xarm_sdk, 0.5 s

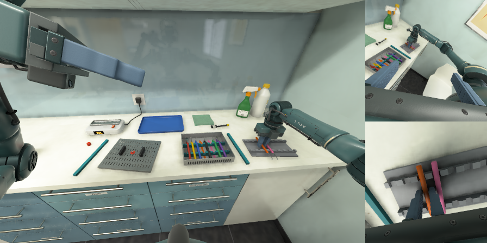R 563 -421 24, 0 0 -100, -4 -100 0, 15. L 326 73 418, 21 -89 -41, -90 -33 27, 110. Base. Head -1 34. Camera 118 -2 469, 83 -2 -55, -3 -100 0
right.set_servo_cartesian([563.2, -420.9, 23.6, -179.8, 0.0, -2.2])
right.set_gripper_position(116)
left.set_servo_cartesian([325.9, 72.8, 418.0, 147.2, -60.6, -40.5])
left.set_gripper_position(850)
base.move(0.0, 0.0, 0.0)
head.move(-1.5, 33.6)

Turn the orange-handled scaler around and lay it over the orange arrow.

right.set_servo_cartesian([563.2, -420.9, 24.5, -179.8, -0.1, -2.3])
right.set_gripper_position(0)
base.move(-0.1, 0.1, 0.0)
head.move(-1.3, 33.5)
